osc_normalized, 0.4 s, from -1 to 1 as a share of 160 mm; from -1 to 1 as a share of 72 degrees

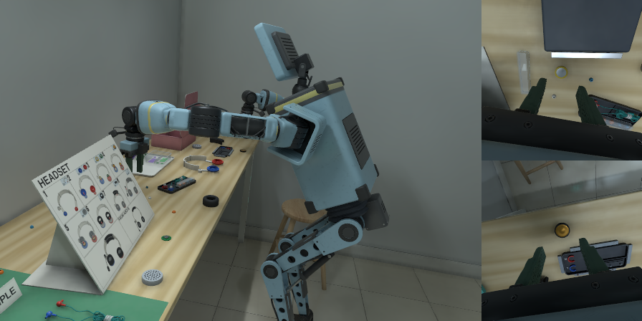R 512 -343 96, 1 1 -100, -32 95 1, 56. L 580 480 90, 0 0 -100, 6 -100 0, 50. Base. Camera -296 1514 586, 38 -87 -30, -90 -43 10

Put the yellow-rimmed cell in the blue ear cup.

[0.000, 0.000, 0.000, 0.000, 0.000, 0.000, -0.02, -0.001, 0.001, -0.065, 0.000, 0.000, 0.000, 0.10, 0.000, 0.000, 0.000]
